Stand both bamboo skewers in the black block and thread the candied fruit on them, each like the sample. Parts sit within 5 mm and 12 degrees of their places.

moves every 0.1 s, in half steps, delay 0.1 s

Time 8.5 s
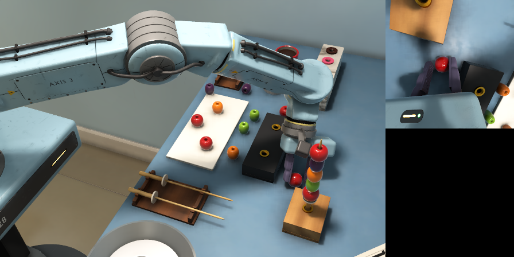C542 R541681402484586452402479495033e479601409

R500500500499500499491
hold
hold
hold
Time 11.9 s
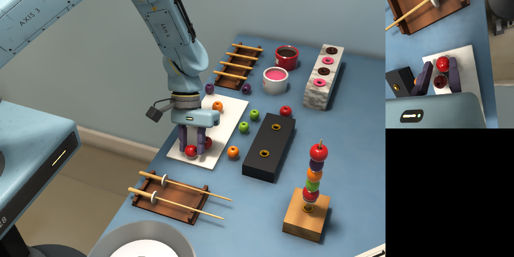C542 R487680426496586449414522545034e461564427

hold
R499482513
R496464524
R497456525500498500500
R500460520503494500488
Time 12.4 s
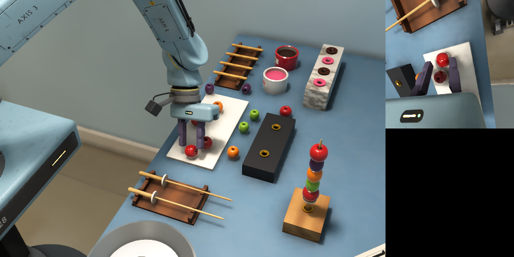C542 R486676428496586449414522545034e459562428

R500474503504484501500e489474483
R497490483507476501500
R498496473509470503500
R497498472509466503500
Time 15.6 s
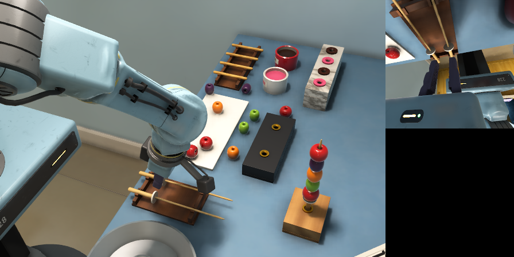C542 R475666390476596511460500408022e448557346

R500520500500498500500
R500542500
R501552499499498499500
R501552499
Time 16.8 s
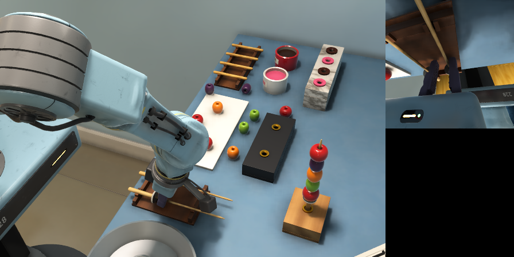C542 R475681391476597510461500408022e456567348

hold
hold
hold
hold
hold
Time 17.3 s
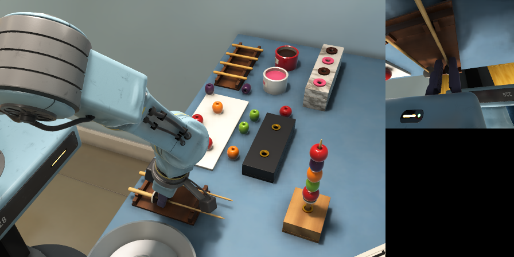C542 R475681391476597510461500408007e456567348

hold
hold
hold
hold
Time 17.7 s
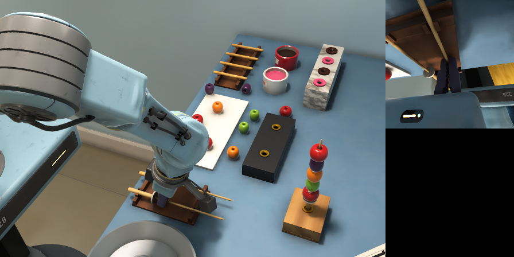C542 R475681391476597510461500408002e456567348

hold
R500476500
R503454503499500496500
R511452508496502487500
R520464514493504482500
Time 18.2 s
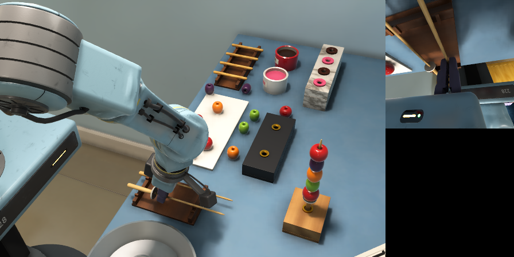C542 R476676391478597509462500408002e453563348

R528470519488504475500
R533474521486504469500e494450567
R536476524484504465500e494448581
R536476524484506465500
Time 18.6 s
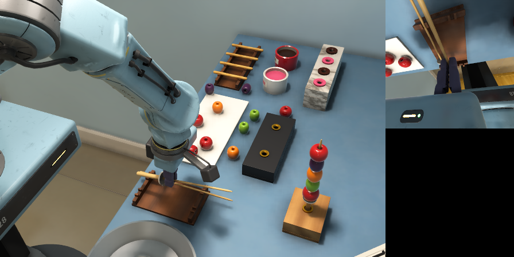C542 R482669395496600502459500409002e451552359

R537476525484506468500
R536476524484506468500
R536478524483506466500
R534478525483506466500e499490561
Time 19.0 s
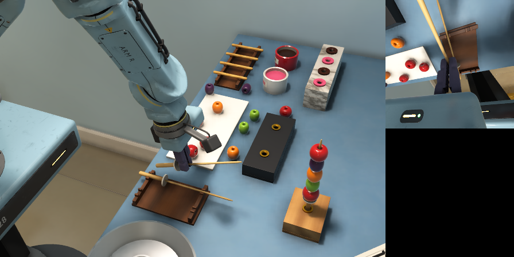C542 R490664400521597489455500411002e449543379

R538480524481506468500
R538480524481506468500
R536480526483504466500
R537482525483504466500
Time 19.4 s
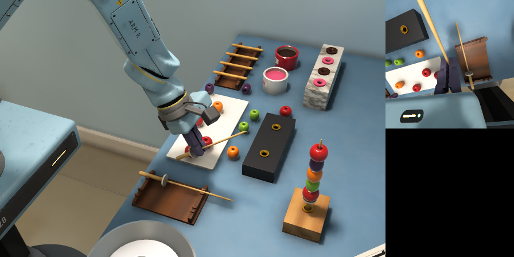C542 R497659405543587475451499413002e450542391

R537484525483506469500
R536486526481506471500
R536486526480504469500
R536488526480504469500
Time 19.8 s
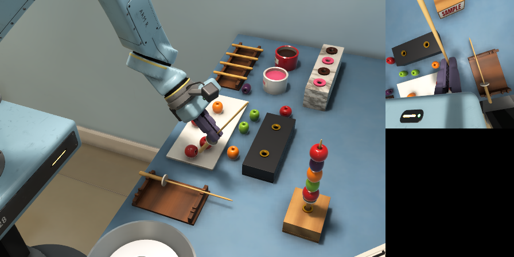C542 R506655411561570462448500415002e453546403

R536488526480506469500
R536490529480506469500
R536492529480504469500
R533494527478504471500
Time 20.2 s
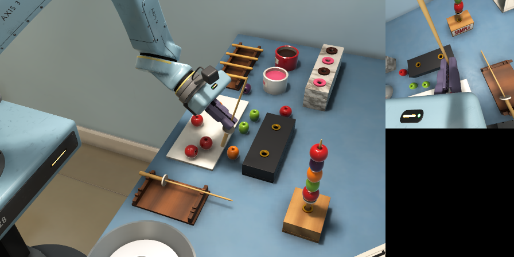C542 R514653417573547451444500417002e456554418

R526494522483504478500
R517496517489502483500
R510498507
hold
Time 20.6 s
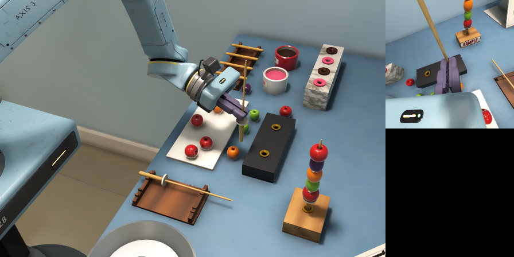C542 R520651422578527444442500419002e458562430

R500498497500502500500
R499500499
hold
R503500503
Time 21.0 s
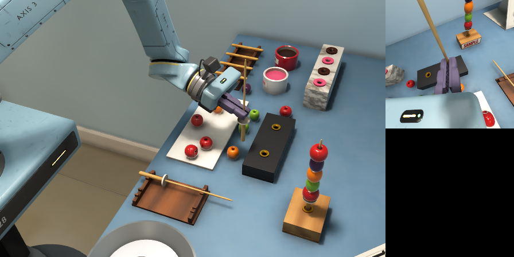C542 R520652422578526443441500419002e458563431

R517500514
R537500528e510516501
R556502543
R568502550
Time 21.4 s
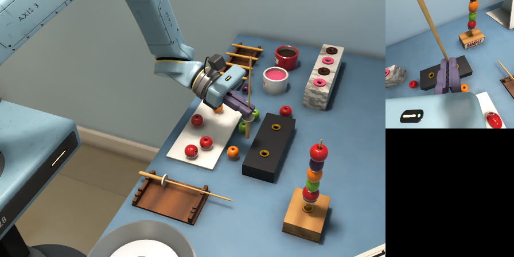C542 R524651425578526443441500419002e459564432

R567502552500498500500
R556504543
R536514529
R517522514
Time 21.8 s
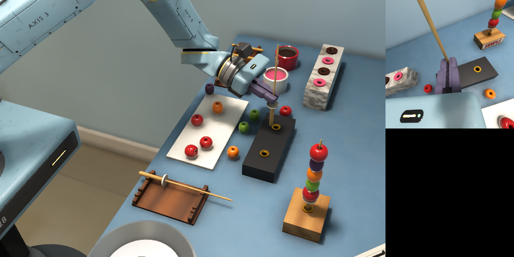C542 R538652436578526443441500419002e462572435

R504522504
R500522500
R500526500
R500530500
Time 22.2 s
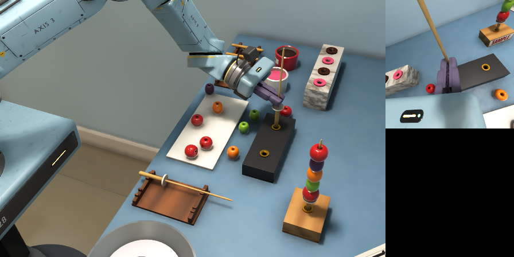C542 R540657437578526444442500419002e463577437

R500530500e510524498
R500526500
R500516500
hold
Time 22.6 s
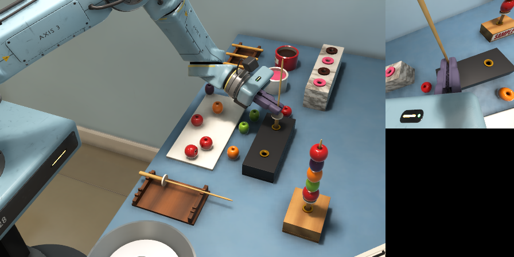C542 R540663437578526444442500419002e465582437

hold
R500502500501500501516
hold
R500502500
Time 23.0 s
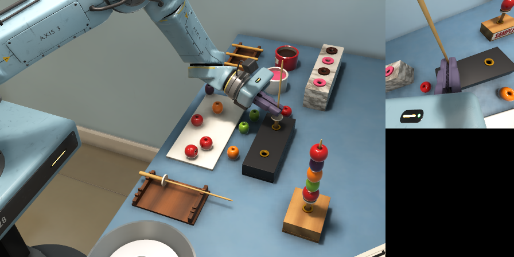C542 R540663438579526444442500419002e465583437

hold
hold
hold
R479492510
R459488519
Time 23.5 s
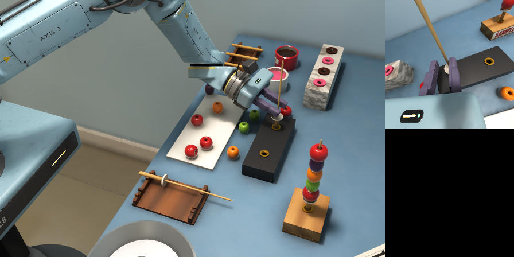C542 R540664438578526444442500419022e465583437

R452488517503498506500
R455494506507498513500
R460500486514498520500
R462506474519496527500
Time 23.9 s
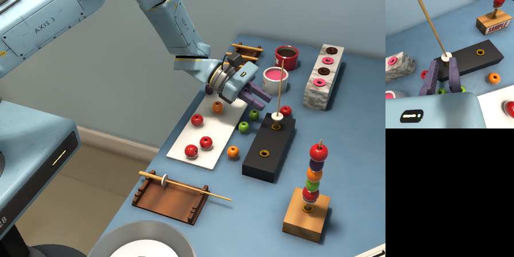C542 R531662440578531445443500418022e462576438

R461508465520496531500e508450421
R460508464522496532500
R460508464522494532500
R459506465520494531500
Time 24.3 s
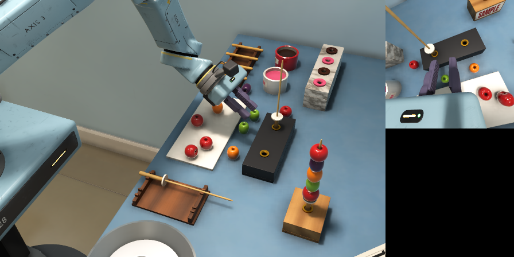C542 R522663434570555454445500416022e463565423

R459506465520496534500
R459508465520496534500
R457506467520494534500
R457506467520494534500
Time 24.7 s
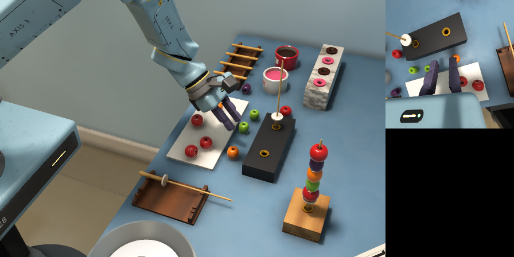C542 R512665426555577467449500414022e461557406

R457506464520496534500
R457506464517496534500e491488421
R456506465516494535500
R456504465519494535500
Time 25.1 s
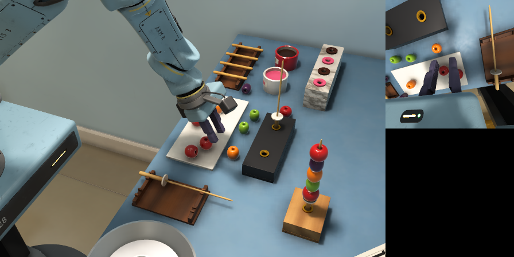C542 R503666419535592481453500412022e459552389

R457504467519496535500
R456504465516496535500
R454504464516496535500
R454502464516494535500
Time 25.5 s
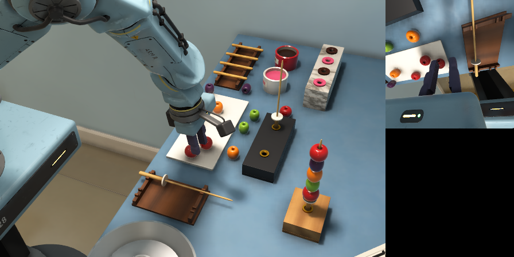C542 R493667411511599494456500410022e457553372

R456502465517494537500
R459502468516496535500
R466502472512496528500
R476500482507498518500
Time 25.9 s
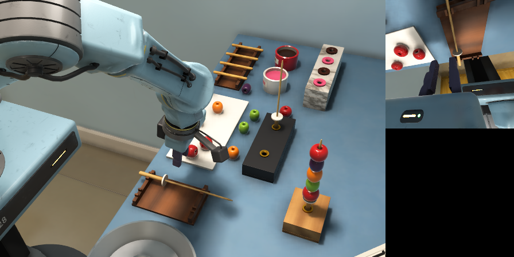C542 R483667404485599507460500408022e454560355

R489500492504500510500
hold
hold
R500500500
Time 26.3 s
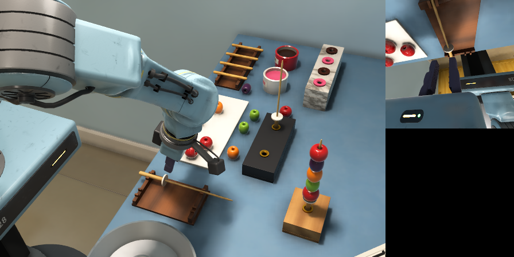C542 R480667401476597511461500408022e454562350

R500504500
R500520500
R500538500500498500500
R500548500e523536500
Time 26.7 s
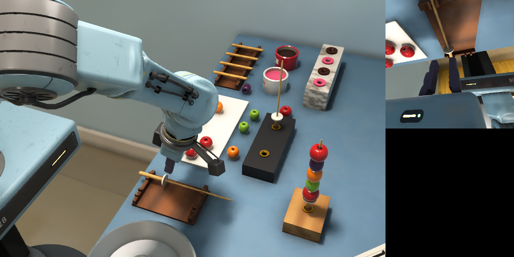C542 R480669401476597510461500408022e455563350

R500550503e524536501
R500540503e518528504
R500530503499500499500e514522506
R500518503
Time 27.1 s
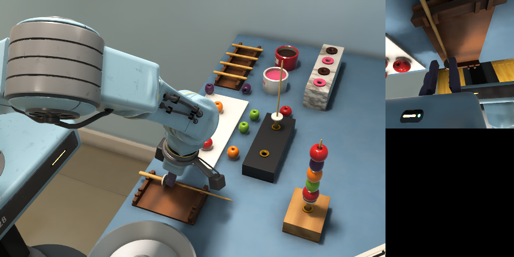C542 R480679402476596510462500408022e459571351

hold
R501500499
R500500497500500500478
R500500500
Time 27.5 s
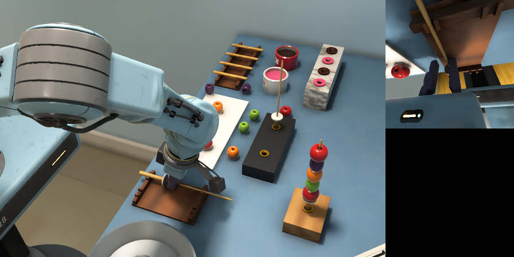C542 R480681402476597510462500408022e461572351

hold
hold
hold
hold
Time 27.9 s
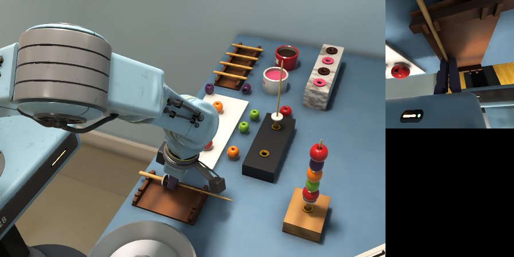C542 R480681402476597510461500408003e461572351

hold
hold
R500476500
R501454499500500497500
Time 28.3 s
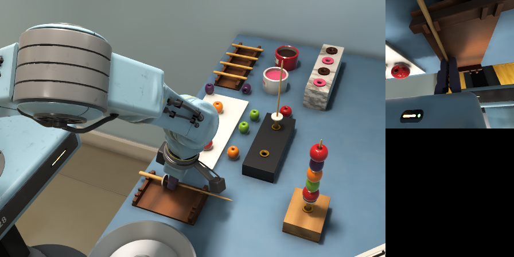C542 R480681402476597510462500408002e461572351

R506456500496502490500
R511470503493504482500
R517478503488504475500
R518480501486504469500
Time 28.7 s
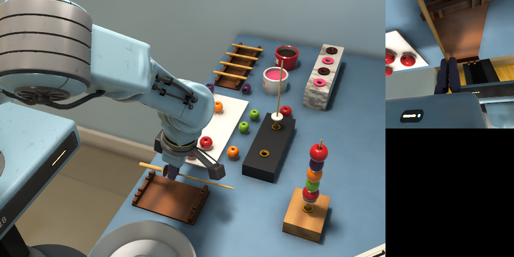C542 R481673402484598507460500408002e456563353

R521482501483504466500
R523482503484504465500
R523482503485506466500e488458569
R521482501484506468500e491468561
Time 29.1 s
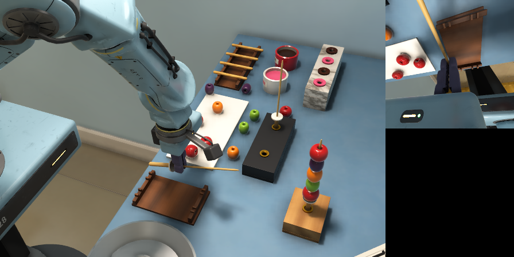C542 R486669402509600496457500410002e453551368

R524482501483506466500e495478557
R524482504483506466500
R525482503483506466500
R525482503483506466500
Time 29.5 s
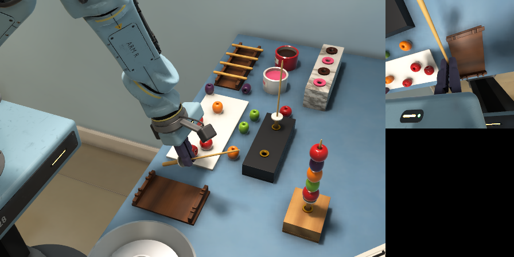C542 R491665403532593483453500412002e452546380

R524482504481506468500
R524482504481504468500
R525482503481504468500
R525482503481506468500
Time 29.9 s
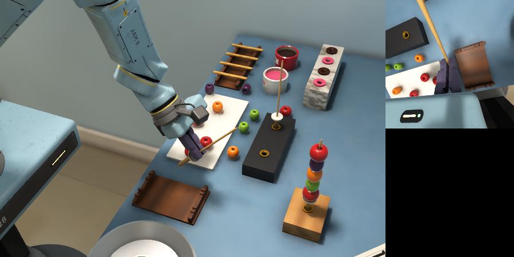C542 R497661404553579469450500414002e454546389

R524482504480506469500
R524484504480504469500
R524484504480504469500
R524482504478506468500
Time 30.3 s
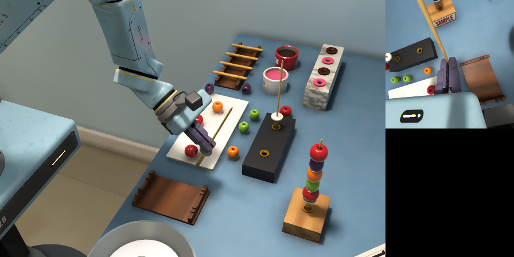C542 R502657404568559457446500416002e457550400

R523482505478506471500
R521484504480506472500e512534554
R517488503484504476500
R511492503489502483500
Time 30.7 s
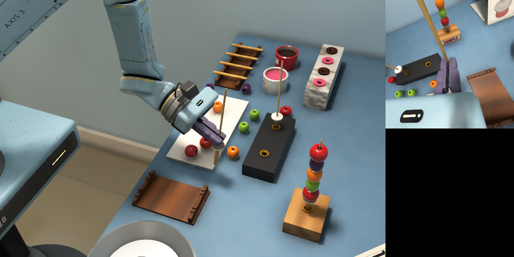C542 R507653405577535446443500418002e460556413

R506494503
hold
hold
hold
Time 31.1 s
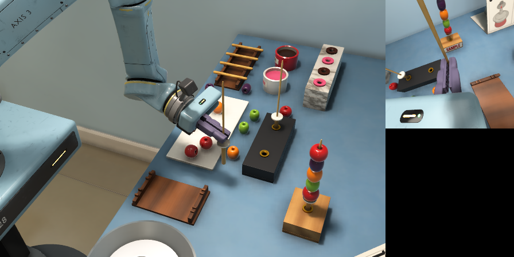C542 R509652406579526444442500419002e461559417

R520500511
R543502522
R563502533
R574502539
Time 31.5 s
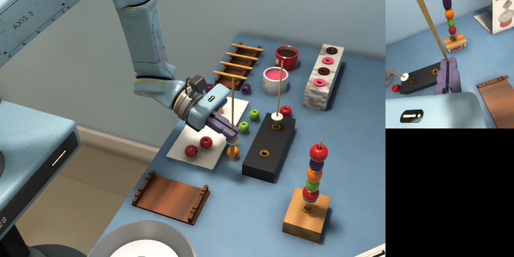C542 R515652409578526444442500419002e461560418

R573502537500500500500
R564504532e517528503
R540512519
R518522510
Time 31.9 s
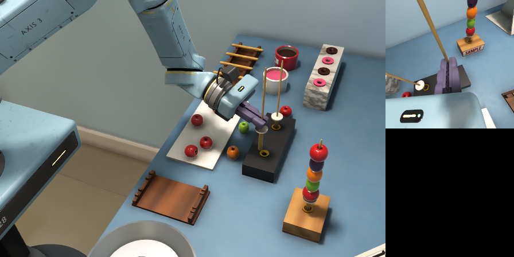C542 R530652416578526443441500419002e464566419

R506524506
R501522501
R499526499
R499530499
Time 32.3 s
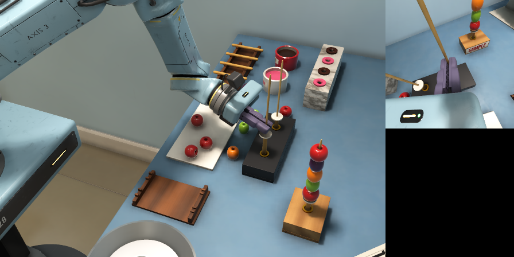C542 R531658417578526444442500419002e466570420

R500530500
R500526500
R499516501
hold
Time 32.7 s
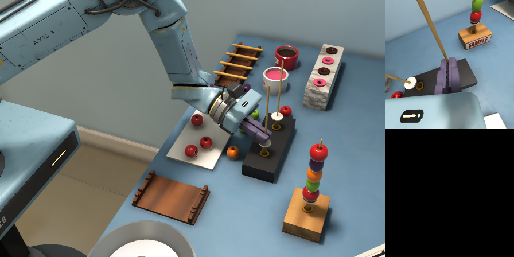C542 R531664417578526444442500419002e468576422

hold
hold
hold
hold
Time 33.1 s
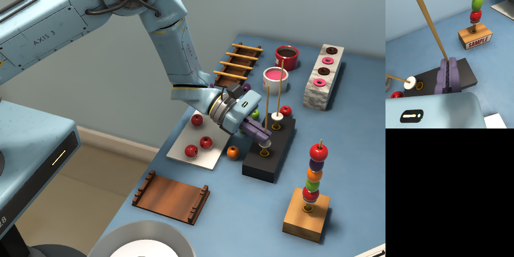C542 R531664417578526444442500419002e469576422

hold
hold
hold
hold
